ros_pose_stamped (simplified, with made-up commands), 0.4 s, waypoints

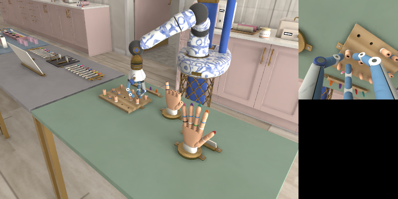R 523 -219 69, 0 0 -100, -36 -93 0, 26, tips 0 -21 146, 18 11 147, -18 11 146. Base. Camera 1475 207 622, -82 -31 -49, -36 93 2
pose: {position: {x: 0.5229, y: -0.2186, z: 0.0692}, orientation: {x: -0.983, y: 0.183, z: 0.001, w: 0.001}}
gripper: {position: 0.0260}
thumb: {thumb_x: 0.0000, thumb_y: -0.0210, thumb_z: 0.1464}
index: {index_x: 0.0184, index_y: 0.0108, index_z: 0.1466}
middle: {middle_x: -0.0177, middle_y: 0.0106, middle_z: 0.1462}
base: {forward: 0.0000, left: 0.0000, turn_left: 0.000}

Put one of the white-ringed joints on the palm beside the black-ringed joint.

pose: {position: {x: 0.5213, y: -0.2186, z: 0.0420}, orientation: {x: -0.983, y: 0.183, z: 0.001, w: 0.001}}
thumb: {thumb_x: 0.0000, thumb_y: -0.0207, thumb_z: 0.1464}
index: {index_x: 0.0184, index_y: 0.0109, index_z: 0.1466}
middle: {middle_x: -0.0178, middle_y: 0.0108, middle_z: 0.1462}
base: {forward: 0.0001, left: 0.0000, turn_left: 0.000}
